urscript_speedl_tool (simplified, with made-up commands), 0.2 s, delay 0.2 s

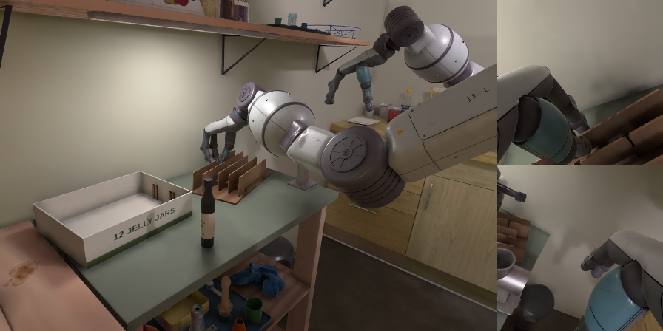R 325 135 1008, 0 100 0, -66 0 75, 119, tips 21 -14 152, 30 130 154, 6 130 155. L -85 343 992, -7 100 4, 90 8 -42, 0, tips 21 -46 154, 30 -67 155, 6 -67 154. Base. Camera 408, 2 34 94, 100 -5 0

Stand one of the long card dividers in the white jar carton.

right: speedl(in_tool([0.000, 0.000, 0.000, 0.00, 0.00, 0.00]), a=5)
right: rq_move(0)
right: set_thumb([0.000, 0.000, 0.000])
right: set_index([0.000, 0.000, 0.000])
right: set_middle([0.000, 0.000, 0.000])
left: speedl(in_tool([0.000, -0.006, -0.069, 0.00, 0.00, 0.00]), a=5)
left: rq_move(255)
left: set_thumb([0.000, 0.000, 0.000])
left: set_index([0.001, 0.006, -0.004])
left: set_middle([0.004, 0.006, 0.000])
set_base([0.000, 0.000, 0.00])
